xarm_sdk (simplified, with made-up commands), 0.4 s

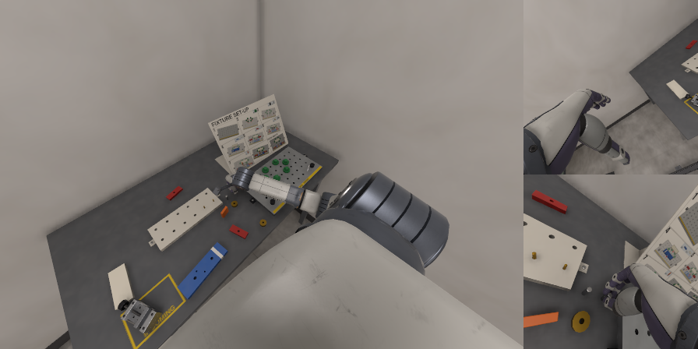R 535 -298 30, 0 0 -100, 97 -25 0, 1, tips 15 40 124, 24 56 125, 6 55 125, -10 40 59, -21 40 53. L 332 511 484, 0 0 -100, -100 0 0, 96, tips 15 12 123, 21 -106 124, 4 -106 125, -13 -107 122, -28 -104 102. Base. Head -45 50. Camera 105 -54 723, 45 -45 -77, -71 -71 0
right.set_servo_cartesian([534.7, -297.8, 30.4, -179.8, 0.1, 75.6])
right.set_gripper_position(7)
right.move_thumb(15.3, 40.0, 124.2)
right.move_index(23.9, 56.2, 125.2)
right.move_middle(6.5, 55.4, 124.9)
right.move_ring(-9.8, 40.1, 58.5)
right.move_little(-21.3, 39.9, 53.4)
left.set_servo_cartesian([331.8, 510.8, 484.2, 180.0, 0.0, -90.0])
left.set_gripper_position(850)
left.move_thumb(15.0, 12.0, 123.1)
left.move_index(21.1, -105.7, 124.2)
left.move_middle(4.0, -106.2, 125.3)
left.move_ring(-12.6, -106.9, 121.5)
left.move_little(-28.2, -104.4, 102.2)
base.move(0.0, 0.0, 0.0)
head.move(-44.9, 50.1)

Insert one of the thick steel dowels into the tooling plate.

right.set_servo_cartesian([534.7, -297.7, 34.4, -179.8, 0.1, 75.6])
right.set_gripper_position(0)
right.move_thumb(16.2, 47.0, 122.1)
right.move_index(22.9, 52.5, 124.5)
right.move_middle(6.3, 52.9, 123.5)
right.move_ring(-10.7, 43.5, 55.5)
right.move_little(-21.2, 40.6, 52.2)
left.set_servo_cartesian([331.8, 510.8, 484.2, 180.0, 0.1, -90.0])
base.move(-0.1, 0.0, 0.0)
head.move(-44.8, 50.1)
